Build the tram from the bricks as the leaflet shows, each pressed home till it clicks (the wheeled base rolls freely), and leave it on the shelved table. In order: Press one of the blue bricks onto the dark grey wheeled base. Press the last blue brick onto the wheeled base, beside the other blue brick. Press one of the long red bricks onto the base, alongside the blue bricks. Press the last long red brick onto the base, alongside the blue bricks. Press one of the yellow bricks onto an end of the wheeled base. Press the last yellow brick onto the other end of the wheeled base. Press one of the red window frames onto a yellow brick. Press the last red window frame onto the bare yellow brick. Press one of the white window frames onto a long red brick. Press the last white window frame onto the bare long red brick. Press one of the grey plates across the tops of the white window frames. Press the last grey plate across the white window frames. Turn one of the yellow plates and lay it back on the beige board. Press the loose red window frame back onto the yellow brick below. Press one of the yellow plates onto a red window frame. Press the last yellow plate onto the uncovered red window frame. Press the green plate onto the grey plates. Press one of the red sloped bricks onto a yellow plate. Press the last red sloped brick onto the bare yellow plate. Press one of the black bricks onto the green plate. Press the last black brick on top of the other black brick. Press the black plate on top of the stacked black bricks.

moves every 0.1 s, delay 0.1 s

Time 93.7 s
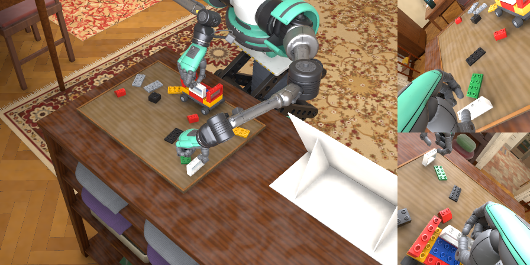C545 R497767569509600500433506426000t518537606i519556607m506543574r490540566l479539560e459716657 L494775497500600500574500433012t517472607i518435608m507456575r490460566l478461559e574732529

R500511501t501508496m500500497r500500497l501500497
R501511501m500500497r500500497
R501511501t499507497m500500497r500500497l501500497
Ri500494499m500500497r500500497
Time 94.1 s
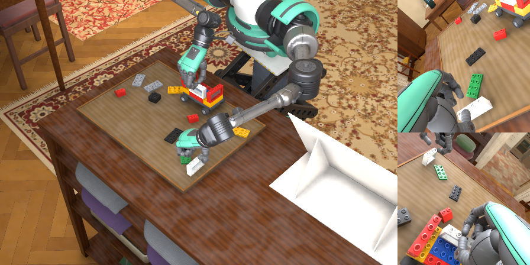C545 R497769569509600500433505426000t519536604i521554605m506543570r490540562l479539557e459716657 L494775497500600500574500433012t517472607i518435608m507456575r490460566l478461559e574732529

Rm500500497r500500497l500500498
R500511502m500500497r500501497l500500498
hold
Rt499506498m500500497r500501498l500501498
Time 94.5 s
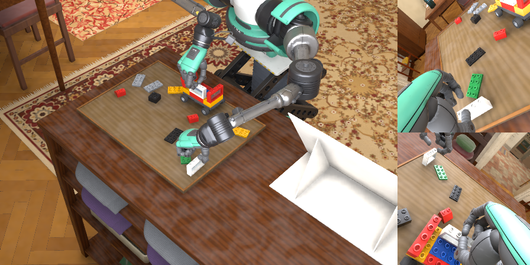C545 R496769569509600499433505426000t519536604i520554605m506543566r490540558l479539553e458716657 L494775497500600500574500433012t517472607i518435608m507456575r490460566l478461559e574732529

Rm500501498
R501511501m500501498r499501499
Rm500501499r499501499l500501499
R500511501
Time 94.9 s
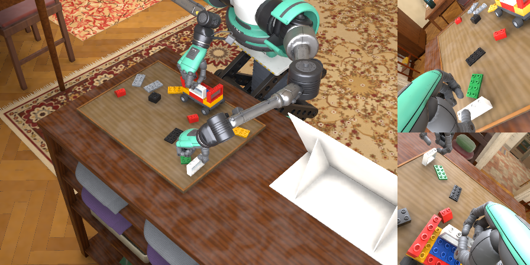C545 R496769569509600499433505426000t519536604i520553605m506544563r490541557l479540552e459716657 L494775497500600500574500433012t517472607i518435608m507456575r490460566l478461559e574732529

hold
R500511500r500502499l500501500
hold
R500511501
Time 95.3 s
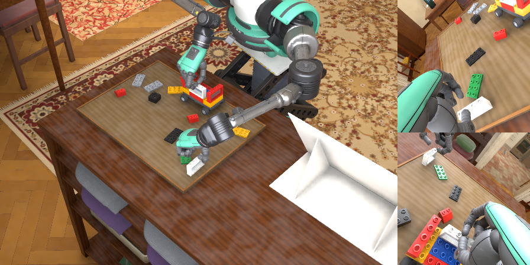C545 R496769568509600500433506426000t519536604i520553605m506545563r490542556l478541551e459716657 L494775497500600500574500433012t517472607i518435608m507456575r490460566l478461559e574732529

hold
hold
hold
R500505501i500495499 L500508499
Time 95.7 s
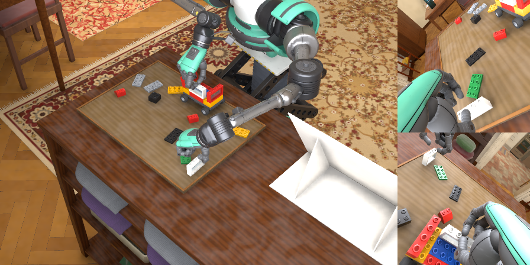C545 R496769568509600500433506426000t519536604i520553605m506545563r490543556l478542551e459716657 L494775497500600500574500433012t517472607i518435608m507456575r490460566l478461559e574732529

R500499501t499505499i500497500m500500501r500499501l501499501 L501513499
R501498501501499500500t498500500i499502501m500499505r500498503l500499501 L501514499
R501498500t498497502i499507502m500501508r500496506l501497505 L501511500t500498500i500503500
R500496500t499495502i499508502m500499509r500499505l501498507 L500507501t500496500i500505500
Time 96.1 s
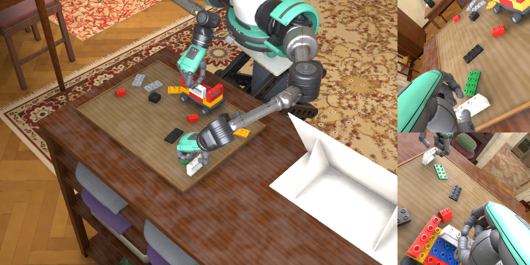C545 R496768569509600501433507426000t519537605i520553606m506544565r490542557l478541552e459716657 L494779496500600500574500433012t517472607i518435608m507456575r490460566l478461559e575734529

R500494501t499496501i498506501m500500506r500499504 L500504501t500496500
R500495501t500498500r500500502 Lt500497500i501505500
R500496500i499501500m500500501r500500502l500500502 L500502500t500498500i501505500
R500495500r500500502l500500501e502493501 Lt500498500i501505500
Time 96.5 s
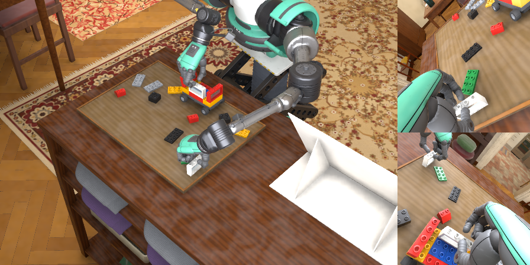C545 R496766569509600501433507426005t517532607i518561608m506544574r490540563l479539559e459715657 L494781497500600500574500433005t517468607i518440608m507456575r490460566l478461559e575734529

R501494500r500500502 Lt500500499i500501499m500501499
Rr500500502 Lt500498498i500503498m500501497r500500498l501500498
R500500500 Li500502498r500500497
Lt501495498i501504498m500500497l501500497
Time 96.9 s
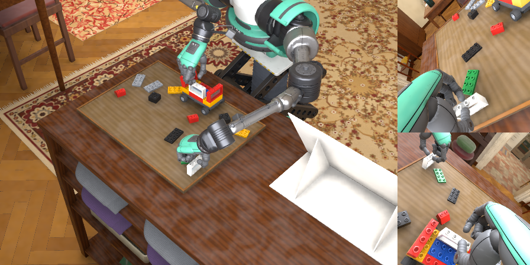C545 R496763569509600501433507426006t518532607i518562608m507544574r490540565l479539560e459714657 L494781497500600500574500433004t517468607i518441608m507457573r490460566l479461559e575734529

Li501506498m500500497r500500497
R499501501t500497500i500503500 Lm500500497r500500497l500500498
R491496506500498500500t499492500i499508500 L500499500t500494497i501507497m500500497r500500497l500500498
R481492513499495501500t499488501i499513500 L500496500
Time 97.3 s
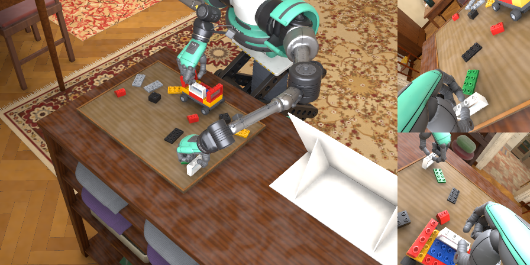C545 R496763569509600501433507426007t518531607i518562608m506544574r490540566l479539560e459714657 L494781497500600500574500433004t518467607i518441608m507457569r490460562l479461556e575734529

R469493521499491502500t498484503i498516503 L500491502500501500500m500500497r500500497l500499498
R461498527499489502500t497486509i498513508e479506544 L500487506500503500500
R457508529499488502500t498490508e479512550 L501486516500509500500m500500497r500499498l500499498
R457516529499488502500t498495505i499505505e482517551 L503486526500514500500
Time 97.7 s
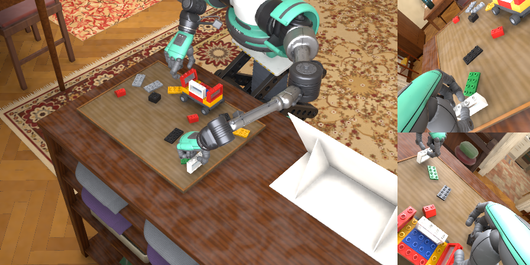C545 R484760577506600500442504418033t516514611i516580612m506544574r490540566l479539560e452715672 L494777497500600500573500432003t518467607i518441608m507457566r491460559l479460553e575733529

R457520528500488502500t500498502e487518548 L504486531500517500500
R457520528500488502500 L504486533500519501500m500499498r499499499l500499499
R457522528500488502500 L505486534500519500500e505493501
R458523528499489502500 L505486535501519500500e502491501
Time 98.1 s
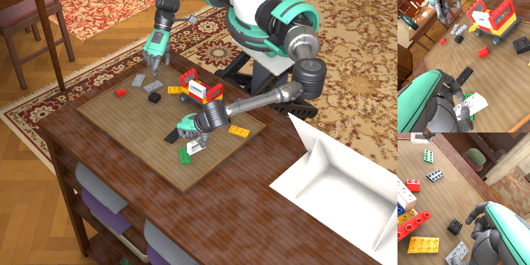C545 R465767590503600500458502409040t514509616i515585617m506544574r490540566l479539560e446724693 L496770510499600500554500416004t518467607i518441608m507456564r490459558l479459552e578731529

R460523526499489502500 L504487535501520500500i501507496m500499500r500499499l500499499
R465522523500490502500 L504487535500520500500
R477521515500494502500 L504488534500519500500
R489516507500497501500 L504487534501519500500
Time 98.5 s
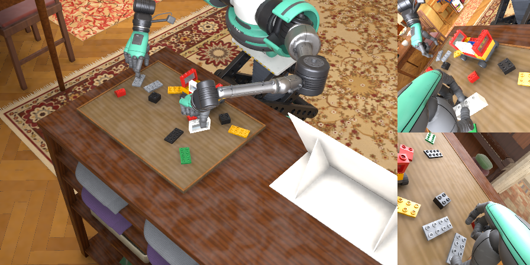C545 R448777601501600500474500403040t515509617i515585617m506544574r490540566l479539560e447732710 L498764525499600499527500404004t518467607i518441608m507455563r490458556l478458551e578728529

R497509503 L504488534501519500500
L504488534500519500500
R500501500 L505488534500519500500e493489502
L504488535501519500500e491490502
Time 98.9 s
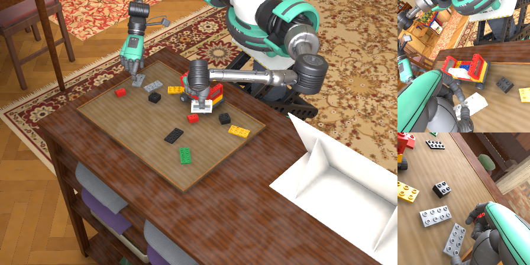C545 R445781603500600500477500403040t515509617i515585617m506544574r490540566l479539560e447734712 L500758540498600500498500400004t518467607i518441608m507455563r490458556l478458551e577727530

L504490535500519500500e489492502
R501502500 L504493534500519499500
L504494534500519500500
L505499535500519500500
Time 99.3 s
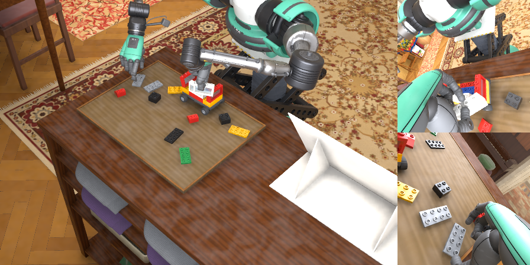C545 R445781603500600500476500403040t515509617i515585617m506544574r490540566l479539560e447734712 L502753555498600500470499405004t518467607i518441608m507455563r490458556l478458551e573724531

L505501535500519500500
L504502534501519500500
L504502531501518500500e485494504
L503503527500515500500e485492505
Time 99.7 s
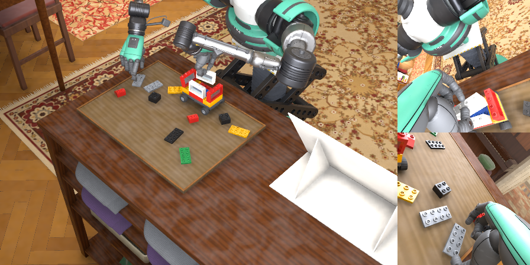C545 R445781603500600500476500403040t515509617i515585617m506544574r490540566l479539560e447734712 L505753570498600500443499418004t518467607i518441608m507455563r490458556l478458551e567723532

L502505518500509500500
L501508508500504500500
hold
hold
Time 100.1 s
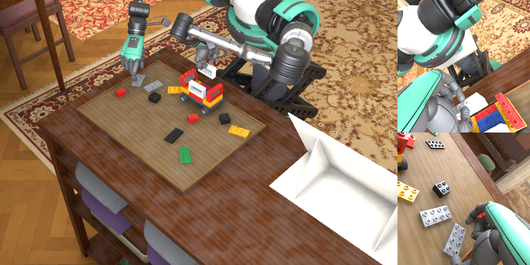C545 R445781603500600500476500403040t515509617i515585617m506544574r490540566l479539560e447734712 L506755578498600500431499428004t518467607i518441608m507455563r490458556l478458551e562721533

hold
L501501500
L500503500
L499513500498501497500
L499523501497502495500
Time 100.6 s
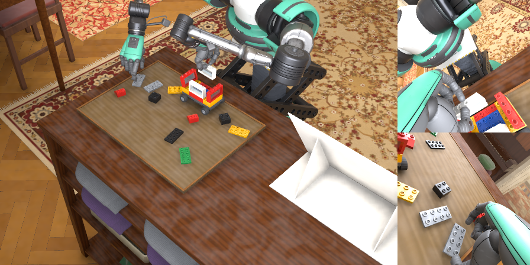C545 R445781603500600500476500403040t515509617i515585617m506544574r490540566l479539560e447734712 L506755578498600500431499427004t518467607i518441608m507455563r490458556l478458551e563722533

L499527501498501497500
L500525501499500499500
L501517500e500500500
L500509500e501498500
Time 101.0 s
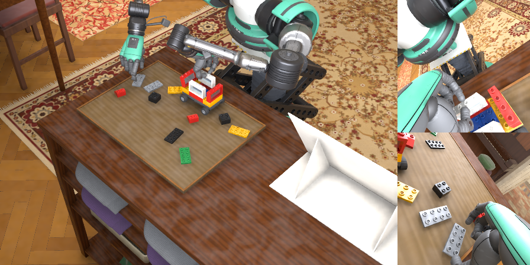C545 R445781603500600500476500403040t515509617i515585617m506544574r490540566l479539560e447734712 L506766578503600497430500429004t518467607i518441608m507455563r490458556l478458551e560725533

L500504500
hold
hold
Lt500496498i501506497r500499500
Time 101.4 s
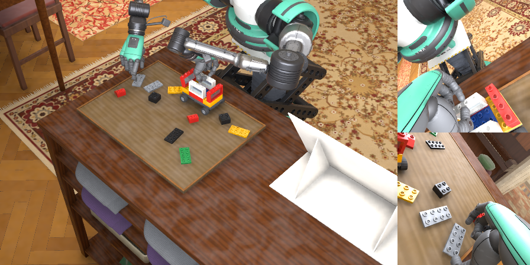C545 R445781603500600500476500403040t515509617i515585617m506544574r490540566l479539560e447734712 L506767578503600497430500429004t518467606i518441608m507455563r490458556l478458551e560725533

Lt500499499i500502499
Lt500501500i500499500r500501500
Lt500502500r500501500
Lt500503500i500498500
Lt500503501i500497500
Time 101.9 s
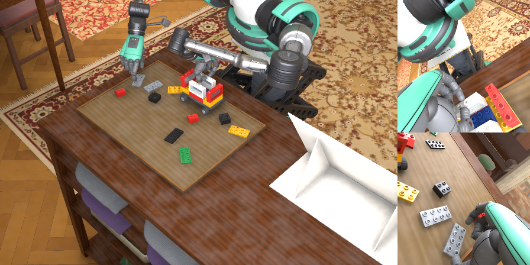C545 R445781603500600500476500403040t515509617i515585617m506544574r490540566l479539560e447734712 L506767578503600497430500429006t518468606i518440608m507455563r490458556l478458551e560726533

Lt500502500
Lt500500501i499497500m500501503r500501502l500501501
L500500501t500499500m500501507r500503503l501503503
L499497501m500502507r500501506l501503505
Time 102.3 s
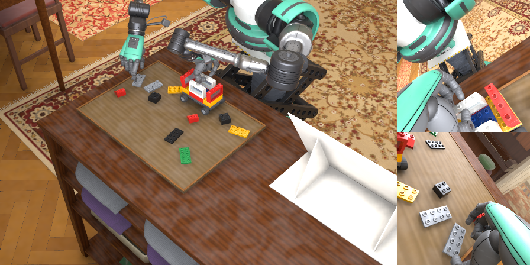C545 R445781603500600500476500403040t515509617i515585617m506544574r490540566l479539560e447734712 L506768578503600497430500429010t518471607i518437608m507455564r490459557l478458551e560726533

L498494501t500497499i500503500m499501508r500500508l501502508
L499496501t500494500i501505500
L500498500t500495500i501505500m500499503
L500500500i501505500
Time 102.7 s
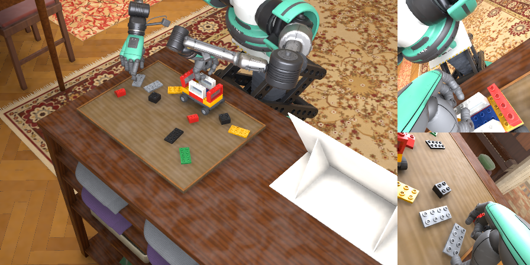C545 R445781603500600500476500403040t515509617i515585617m506544574r490540566l479539560e447734712 L505766578503600497430500429005t518468606i518438608m506457573r490460565l479461559e560725533

L500502500i500504500
L501505500t500499500
L501506500t500498500
L500508500t500501499i500502499
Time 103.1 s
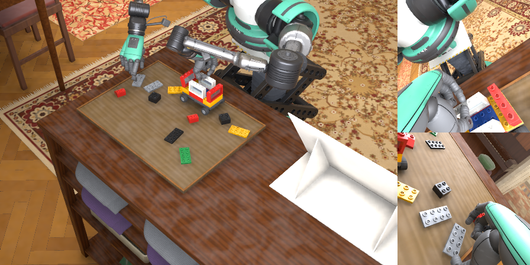C545 R445781603500600500476500403040t515509617i515585617m506544574r490540566l479539560e447734712 L505766578503600497430500429000t518464607i518443608m506456574r490460566l479461560e560725533

L499511500t501498498i501504498m500500498r500500498l500499498
L499512499t501496497i502507497m500500497r500500497l501500497
L499510499t501494498i501507498m500500497l501500497
L500511499t500494498m500500497r500500497l501500497
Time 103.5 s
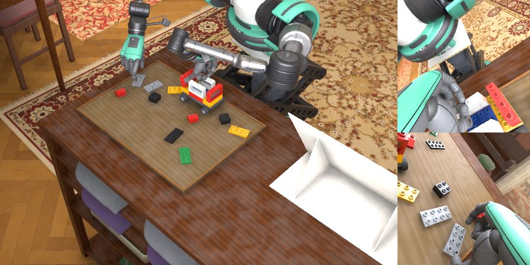C545 R445781603500600500476500403040t515509617i515585617m506544574r490540566l479539560e447734712 L505768578503600497430500429000t518463604i520446605m507456572r490460564l479461558e559726533

Lm500500497r500500497
L499511498m500500497r500500497l500500498
Lm500500497r500500497l500500498
hold
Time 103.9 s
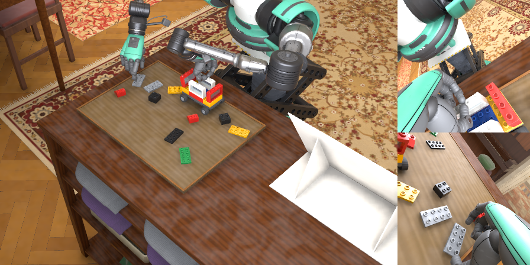C545 R446781604500600500476500403040t515509617i515585617m506544574r490540566l479539560e447734712 L505768579502600497430500428000t518464604i519447605m507456568r490460560l479461555e559726533

Li501505499m500500497r500499497l500499498
hold
Lm500500497l500499498
Lm500499498r499499499
